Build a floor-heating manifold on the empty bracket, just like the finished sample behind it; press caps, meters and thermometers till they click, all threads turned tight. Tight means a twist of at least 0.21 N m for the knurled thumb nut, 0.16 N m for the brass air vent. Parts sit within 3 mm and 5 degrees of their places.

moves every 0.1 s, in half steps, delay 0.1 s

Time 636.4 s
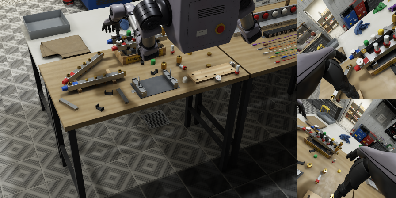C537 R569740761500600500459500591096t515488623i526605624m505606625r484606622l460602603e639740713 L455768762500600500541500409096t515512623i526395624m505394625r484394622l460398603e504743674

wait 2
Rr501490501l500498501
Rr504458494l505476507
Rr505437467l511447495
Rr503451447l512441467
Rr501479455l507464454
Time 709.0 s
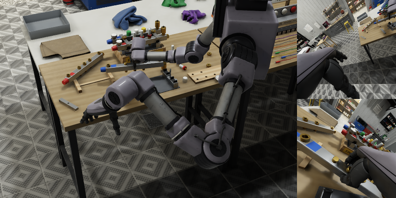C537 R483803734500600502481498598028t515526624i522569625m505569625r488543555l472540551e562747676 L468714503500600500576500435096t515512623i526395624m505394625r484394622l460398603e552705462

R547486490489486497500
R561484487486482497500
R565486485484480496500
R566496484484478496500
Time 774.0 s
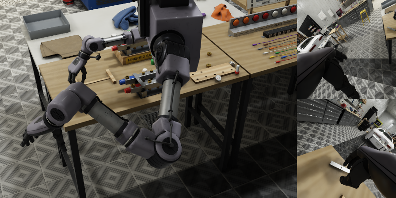C537 R411796681499600499426498432031t515523624i523570625m505570625r489540566l473538559e507736711 L424714481500600500590500457096t515512623i526395624m505394625r484394622l460398603e516705463

R489514494500496500500t500495500i500505500m500505500
R476528487499494501500m500505500
R464542482499490501500
R456552476499486501500
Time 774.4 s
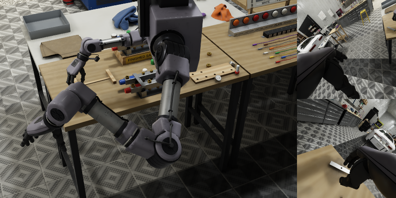C537 R408800680499600498428498430039t515520624i523574626m505574625r489540566l473538559e504739706 L424714481500600500590500457096t515512623i526395624m505394625r484394622l460398603e516705463

R450558474500484500500i500501500
R452558475501484501500
R457550478500486503500
R473534485499490501500
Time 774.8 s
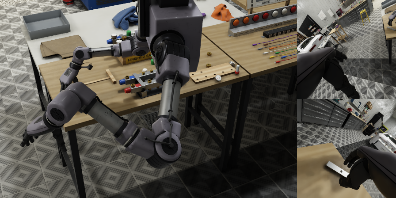C537 R399810675499600497435497424042t515519624i523575626m505575625r489540566l473538559e491747691 L424714481500600500590500457096t515512623i526395624m505394625r484394622l460398603e516705463

R484518490
R494508497
hold
hold
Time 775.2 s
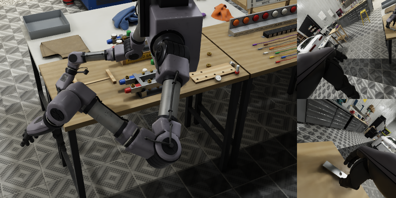C537 R394816672498600497440496420042t515519624i523575626m505575625r489540566l473538559e484748686 L424714481500600500590500457096t515512623i526395624m505394625r484394622l460398603e516705463

hold
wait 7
R500504500
R500510500501498501500t500502500i500498500m500498500
R501520499t500505500i499495500m500495500
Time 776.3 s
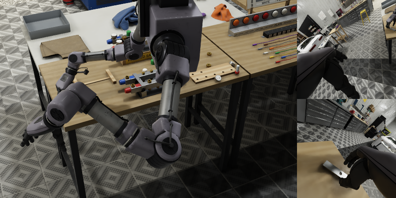C537 R394817672498600497440496420042t515519624i523575626m505575625r489540566l473538559e485748686 L424714481500600500590500457096t515512623i526395624m505394625r484394622l460398603e516705463

R501528499i499495500
R500528500t500501500i500499500m500499500
R500522500t501505499i500497499m500498499r500500499l500500499
R500514500t501500500i500498500m500499500r500500501l500499500
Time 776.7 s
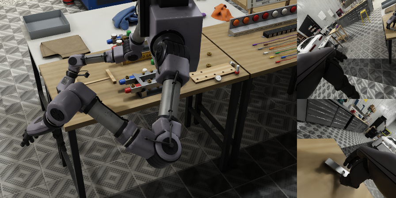C537 R394821672497600497441496420033t515523624i523571626m505571625r489540566l473538559e483749684 L424714481500600500590500457096t515512623i526395624m505394625r484394622l460398603e516705463

R500510500t500503500i500495500m500496500r500500501l500500501
Rt500502501m500496501l500500501
Rt500503500i500495500m500496500
Rt500504500i500495500m500495500
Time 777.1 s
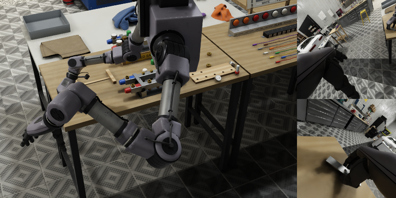C537 R394824672497600497441496420026t515526624i522567625m505567625r489540566l473537560e482749683 L424714481500600500590500457096t515512623i526395624m505394625r484394622l460398603e516705463

Rt500504500i500495500m500495500
Rt500504500i500501500m500495500
Rt500501500i500498500m500499500
Rt500507498i500495498m500497498r500500499l500500499
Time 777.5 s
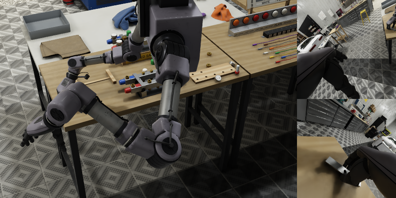C537 R394824672497600497441496420020t515528624i522563626m505563626r489540566l473537560e482749683 L424714481500600500590500457096t515512623i526395624m505394625r484394622l460398603e516705463

Rt501513496i499491498m500494497r500500497l500500497
R500500500t502517494i499491497m500492496
R500496500t502516495r500500497l500500497
R500490500t502516495i499491497m500492497r500500497l500500498
R500476500r500500497l500500498
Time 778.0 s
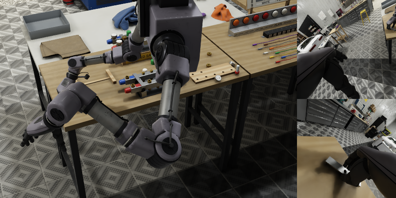C537 R394824672497600497441496420017t515530624i522562625m505562625r489540563l473537557e482749683 L424714481500600500590500457096t515512623i526395624m505394625r484394622l460398603e516705463

R499460501r500500497l500500498
R499440501
R500432500r500501497l500501498
R500428500
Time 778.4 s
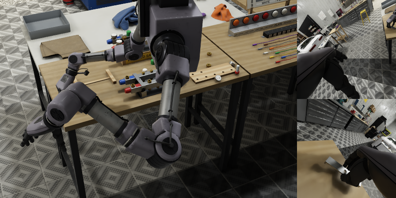C537 R394816672497600498441496420017t515530624i522562625m505562625r489540559l473537554e485748686 L424714481500600500590500457096t515512623i526395624m505394625r484394622l460398603e516705463

R500426500
R500432500r500501498l500501498
R499444499
R499460499
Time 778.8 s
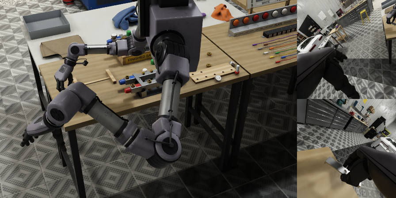C537 R394801672497600498441497420017t515530624i522562625m505562625r488542557l473539552e488746693 L424714481500600500590500457096t515512623i526395624m505394625r484394622l460398603e516705463

R500476500
hold
hold
hold
